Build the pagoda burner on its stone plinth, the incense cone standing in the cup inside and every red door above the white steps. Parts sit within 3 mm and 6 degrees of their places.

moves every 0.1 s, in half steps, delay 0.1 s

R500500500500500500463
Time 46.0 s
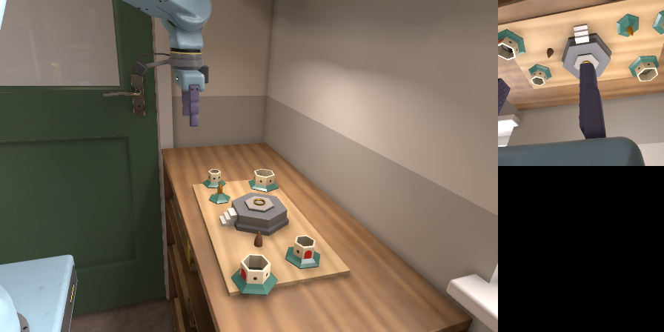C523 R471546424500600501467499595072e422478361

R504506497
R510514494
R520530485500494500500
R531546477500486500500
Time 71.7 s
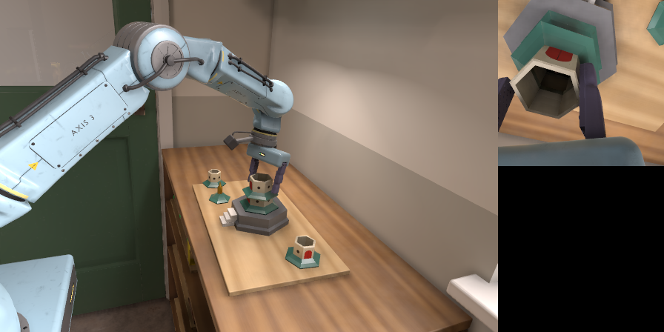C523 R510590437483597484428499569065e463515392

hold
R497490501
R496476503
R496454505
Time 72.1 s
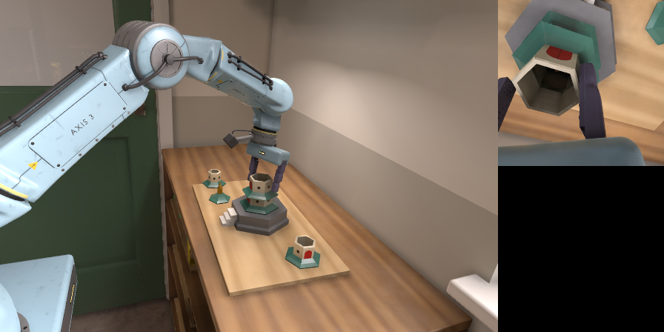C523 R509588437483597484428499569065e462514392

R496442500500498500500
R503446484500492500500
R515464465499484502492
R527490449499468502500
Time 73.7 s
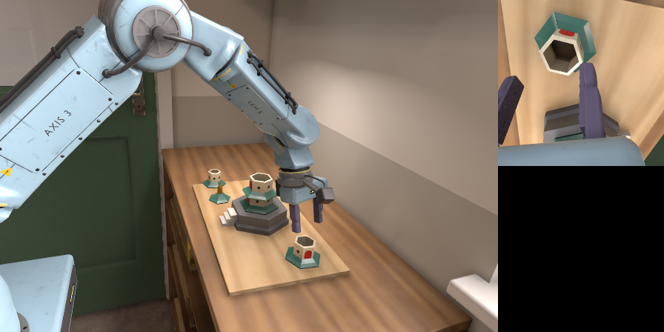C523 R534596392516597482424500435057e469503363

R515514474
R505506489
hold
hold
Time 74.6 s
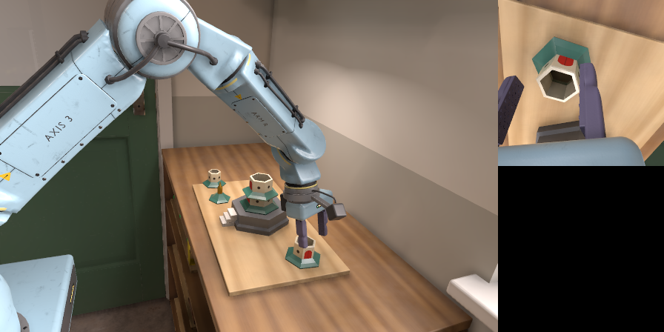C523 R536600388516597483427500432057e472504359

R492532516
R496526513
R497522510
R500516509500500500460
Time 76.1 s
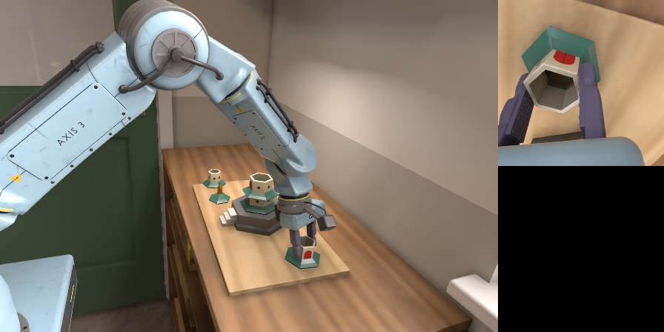C523 R534608392517597482427500432041e474508364

R497446505500508500500
R493430514500520500500
R487432523500544500500
R483442530500568500500
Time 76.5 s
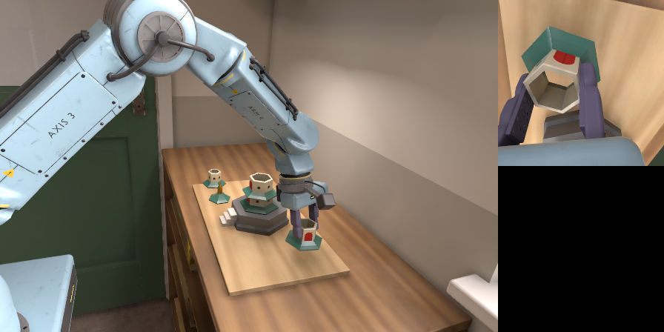C523 R533596394515597481419501441041e470504363

R478452536499580502500
R475454543497584501500
R473460547497582501500
R471464550500584500500
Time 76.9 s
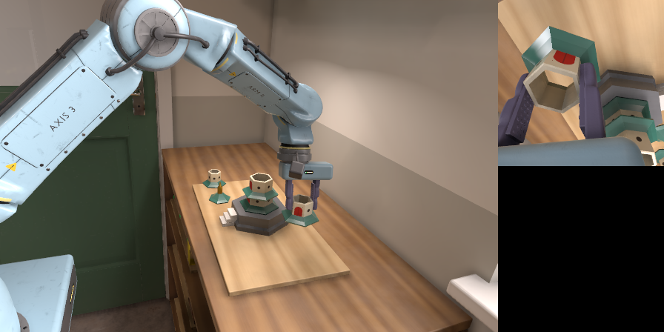C523 R528585402501597476400500497041e467504371

R468468551500584500500
R469468554500582500500
R468466562500568500500
R465464568500550500500
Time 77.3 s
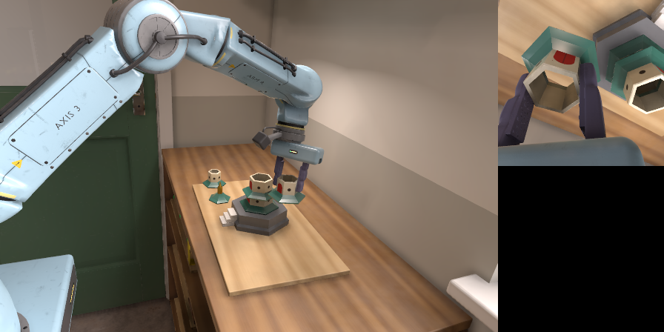C523 R522578413487597480416500555041e465506378

R457464579499526502500
R457470584499508502500
R462490573
R471514555
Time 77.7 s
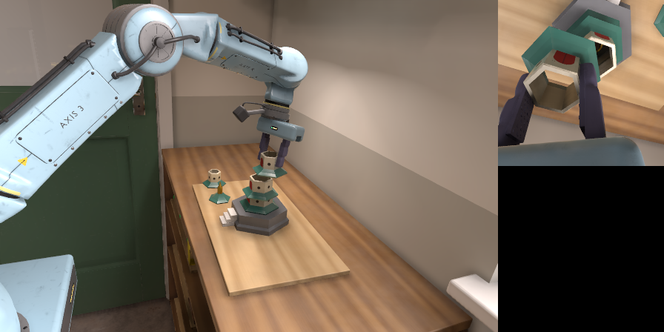C523 R513571430483597483427499569041e461509386

R483528530
R495528511
R500518500
hold
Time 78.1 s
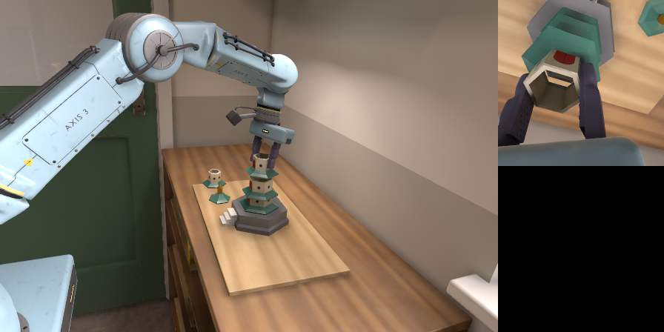C523 R510576436482597483427499568041e461512391

hold
hold
R500502500
R500506500501500498500
R500510500
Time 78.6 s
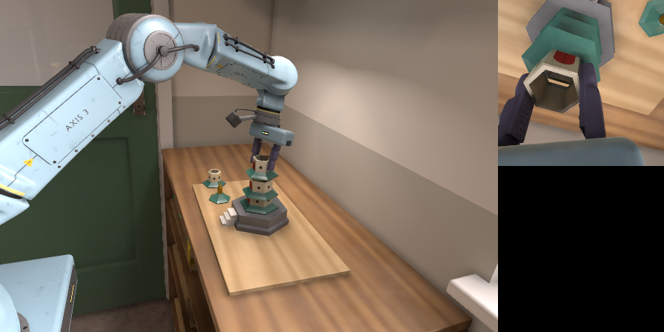C523 R510577436483597483427499568041e461512391

R500510500
R500512500
R500512500
R500508500
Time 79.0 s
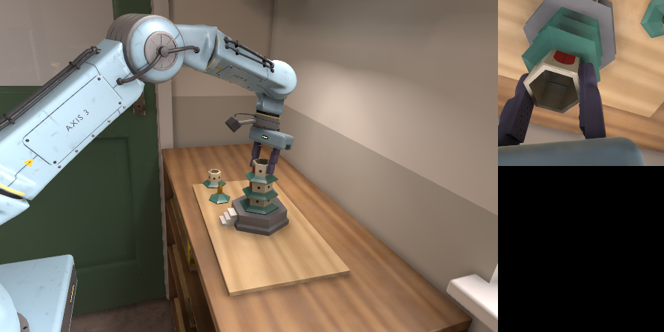C523 R510580436483597483427499568041e461512391

R500506500
R500504500
hold
hold
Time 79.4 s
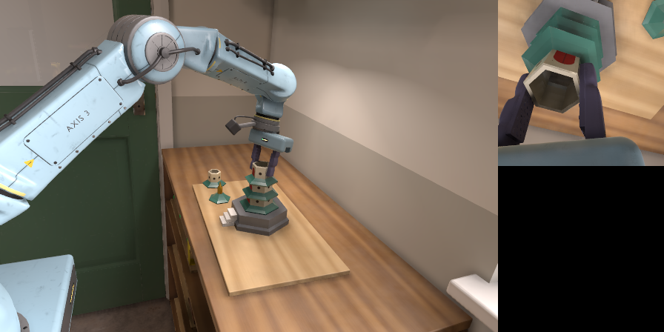C523 R510581436483597483427499568041e461512391

R500502500500500500516
hold
hold
hold
hold
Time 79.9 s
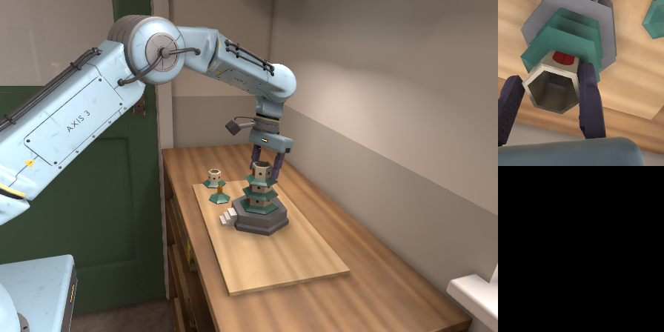C523 R510581436483597483427499568057e461512391

hold
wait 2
R497486501
R496472505
R489450513
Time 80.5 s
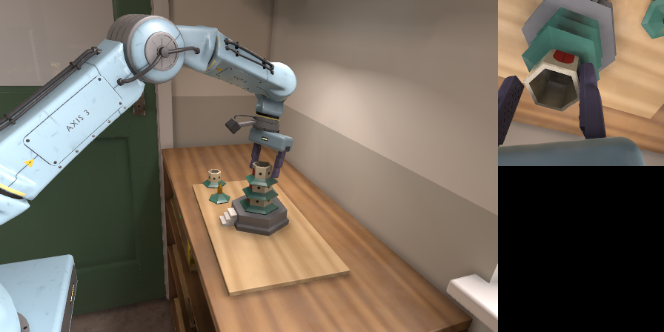C523 R510579436483597483427499568057e461512391

R484440523500504500500
R475454537500516500500
R470480552500532500492
R467508564499552502500
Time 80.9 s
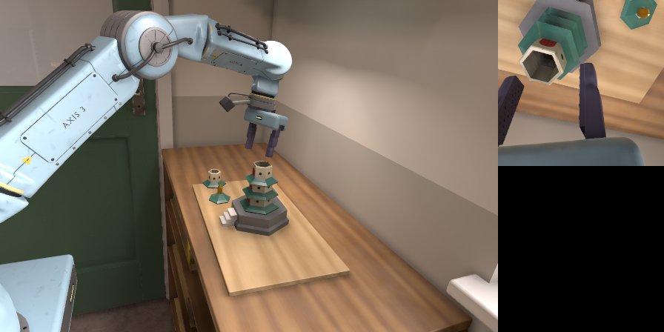C523 R506569442482597485433499574056e458511392

R465524568499568502500
R465534568500578500500
R466540566500582500500
R469544565500582500500
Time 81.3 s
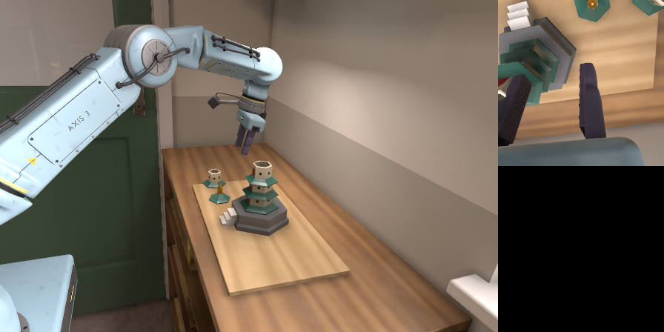C523 R498574457476597496479499598049e456516399

R470548566500584500500
R470546566500584500500
R471546564500582500500
R471546564500582500500
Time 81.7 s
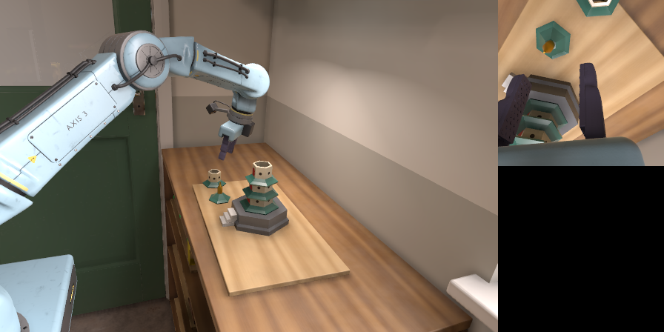C523 R491586473478597512547500588049e450520408

R472544562501576498500
R475542557501562498500
R477540551500544500500
R483528539500524500500
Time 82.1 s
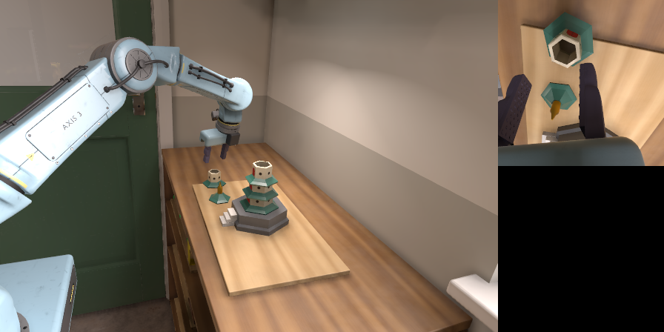C523 R486594485485597520580500560049e444523413

R489520528501508498500
R495510515
R497504505
hold
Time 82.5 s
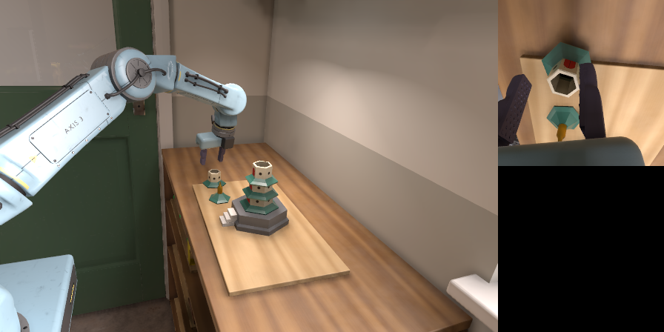C523 R484598490487597521584500554049e442528418

hold
R502506496
R504512491
R507524486
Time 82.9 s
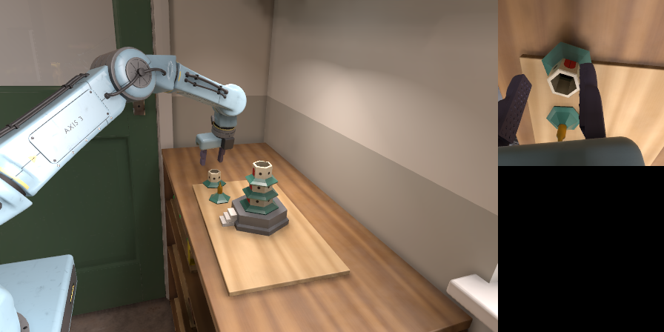C523 R484598489487597521584500555049e442528417

R507534481
R505536480
R503530484
R501524489
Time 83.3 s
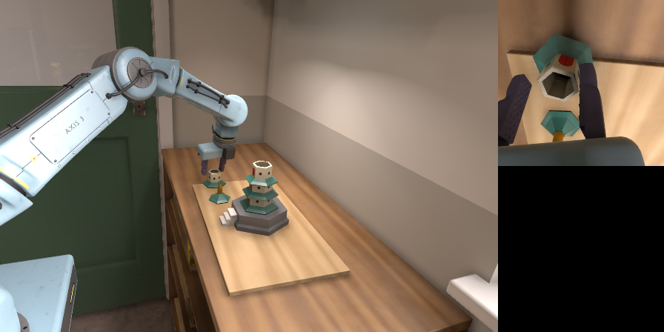C523 R486605485487597521584500555049e443527417

R499516493500500500460
R498508495501500498460
R499502497500500500460
R498500499500500500460
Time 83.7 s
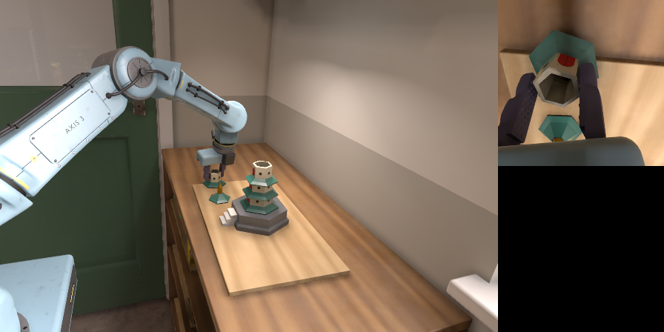C523 R485608484487597522584499555035e443527417

hold
hold
hold
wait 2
R500488500
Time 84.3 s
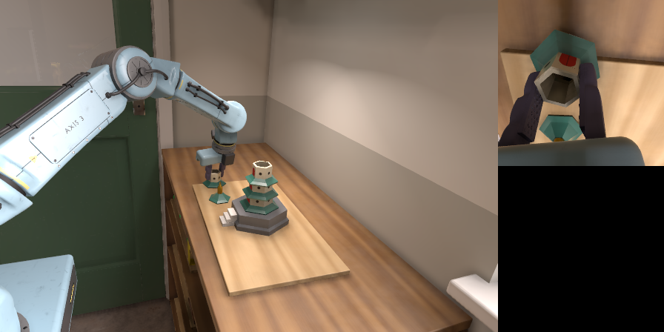C523 R485608484487597522584499555033e442527417

R500472500
R501444498500496500500
R503422493500488500500
R508410484500466500500
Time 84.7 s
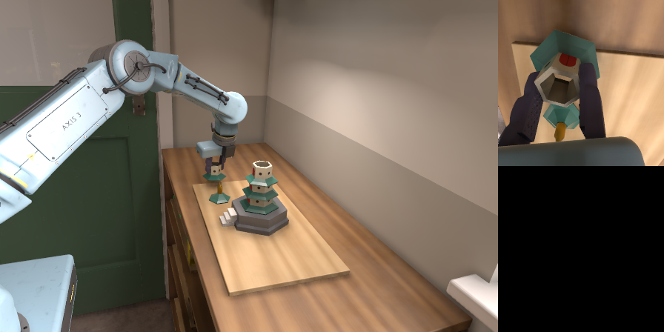C523 R485599484487597521582499557033e442524415

R512412475499442502500
R519418465499426502500
R524428454499420502500
R531438441500418500500
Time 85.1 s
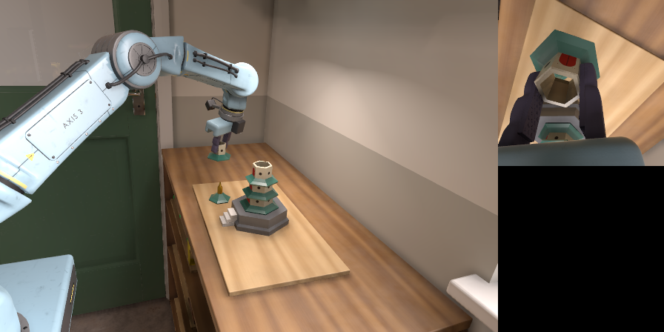C523 R489579476478597512543499590033e449519408

R534448434500418500500
R538458427499418502500
R543466425498416499500
R545472422500418500500
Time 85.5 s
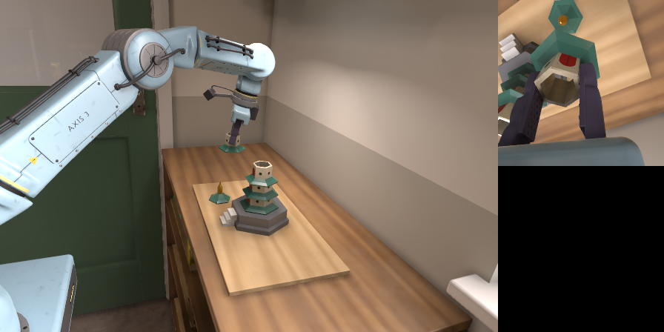C523 R497569460476597497483499599033e455517401

R544472423500418500500
R545476422500424500500
R544482423500434500500
R541492429500456500500
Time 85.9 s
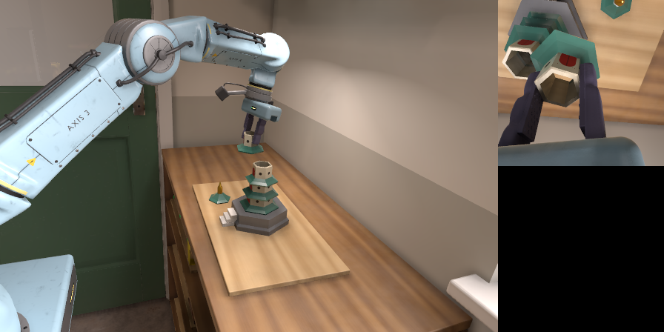C523 R505565446481597487438498578033e458514395

R534504443498480499500
R518516467
R507522486
R501516498500500500500
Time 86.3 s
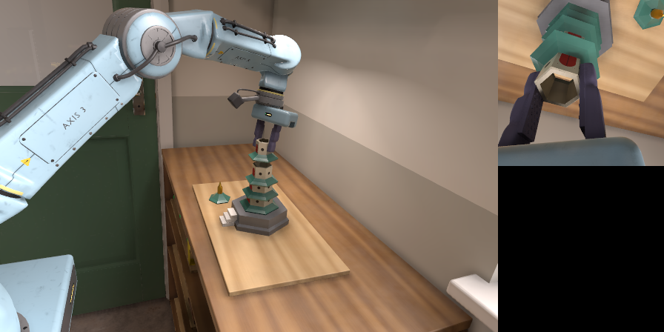C523 R511566435483597483427499568033e460510389

hold
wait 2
R500502500
R500506500
R500510500
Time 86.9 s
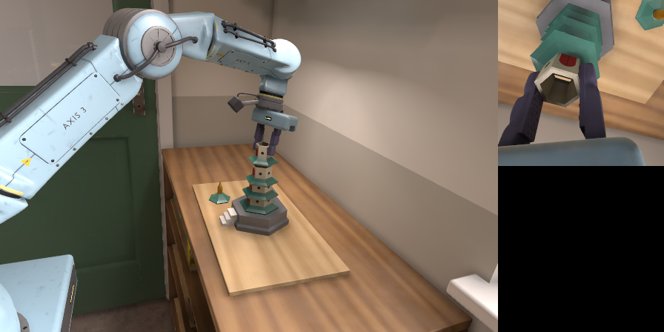C523 R511568435483597484427499568033e460510389

R500512500
R500512500
R500510500
R500508500
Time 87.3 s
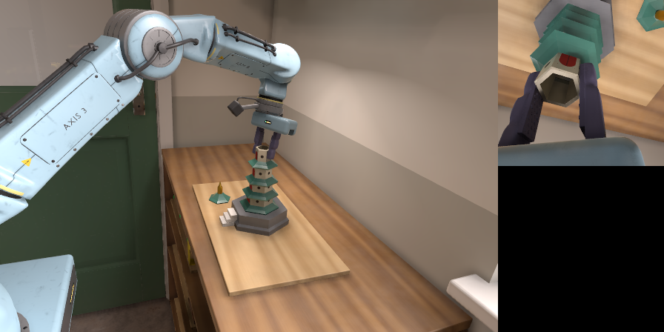C523 R511570435483597484427499568033e461510389

R500506500
R500504500
R500502500
hold
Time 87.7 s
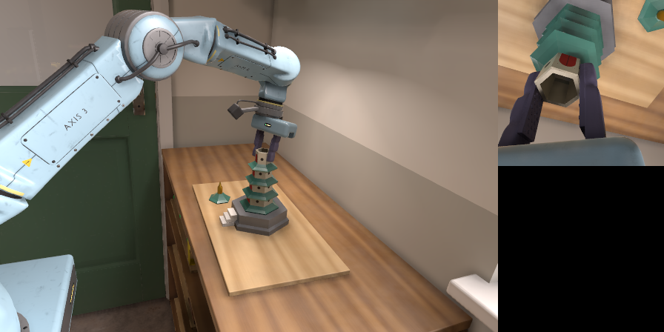C523 R511572435483597484427499569033e461511389

hold
R500502500500500500516
hold
hold
hold
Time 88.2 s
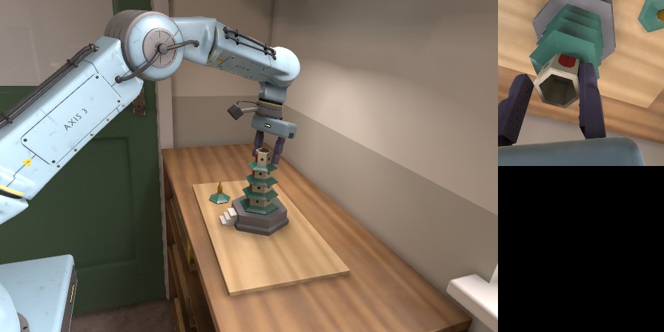C523 R511572435483597484427499569049e461511389

hold
hold
R497490501
R496476505
R491454509
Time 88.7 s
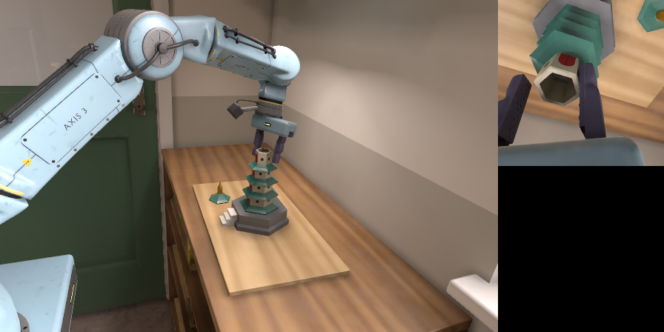C523 R511571436483597484427499568049e461510389

R485440513
R473450518
R464474525500500500481
R453512533
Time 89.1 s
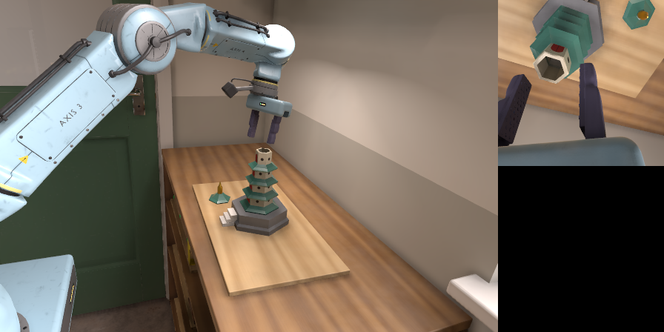C523 R505560440484597484427499569049e457508390

R444544537
R438568541497500501500
R433580541e470506530
R434588539
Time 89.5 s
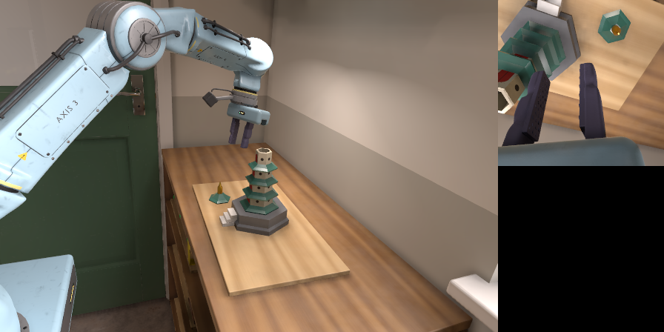C523 R494571447483597483427499568030e453508393

R441588536
R455582529
R468572520
R481552511
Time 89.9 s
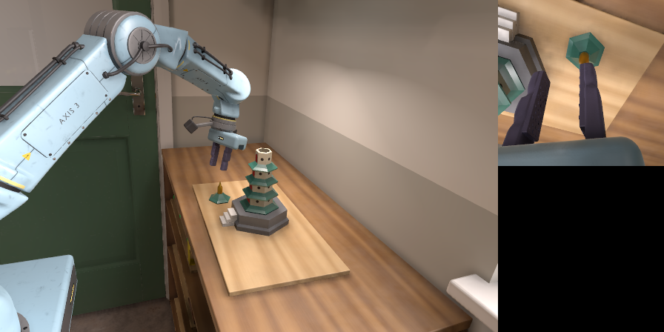C523 R482591455483597483427499568030e449512401

R492532503
R497514501
hold
hold
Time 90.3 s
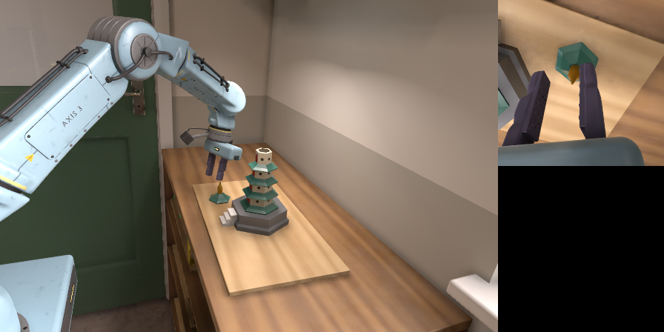C523 R481595455483597483427499569030e449513402

R504506502
R508516506
R514532511498500499500
R518540513
R515542510
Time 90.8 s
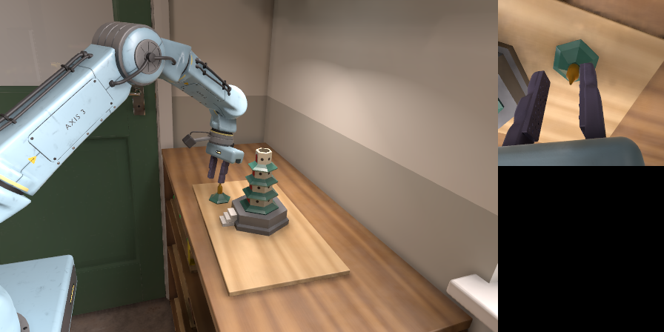C523 R483599457483597482427500569030e450516404

R513538504
R510528503
R506518501501500498470
R504508497
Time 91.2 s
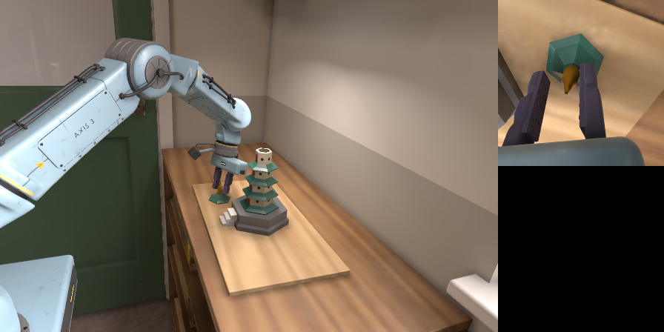C523 R486607458483597482427500569030e453522407

R504502497
R503500499
hold
hold
